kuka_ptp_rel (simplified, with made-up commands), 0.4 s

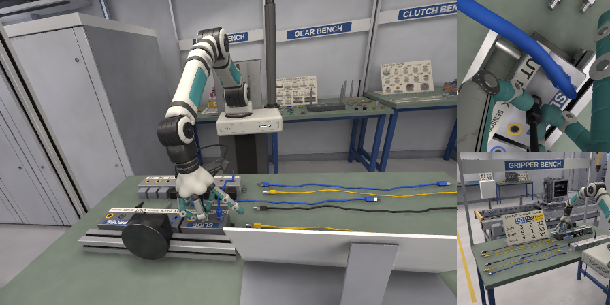R joints 10 45 79 11 55 8, 696 -69 78, 3 14 -99, 92 -40 -3, 14, tips 0 -14 132, 99 -33 140, 9 10 132, -5 15 134, -99 -32 140. Torso joints 658. Base. Camera 1152 86 473, -90 -13 -41, -10 99 -11

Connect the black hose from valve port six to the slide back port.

PTP_REL {A1 9.96, A2 -8.03, A3 7.54, A4 21.73, A5 4.42, A6 -22.80}
GRIP(20.4)
SET_thumb({thumb_x 0.0, thumb_y -5.1, thumb_z 0.1})
SET_index({index_x 4.9, index_y -1.9, index_z -4.1})
SET_middle({middle_x 2.7, middle_y 5.0, middle_z -0.6})
SET_ring({ring_x -4.7, ring_y 3.2, ring_z 0.9})
SET_little({little_x -5.7, little_y -1.9, little_z -3.5})
SET_base({forward -0.1, left -0.1, turn_left -0.03})
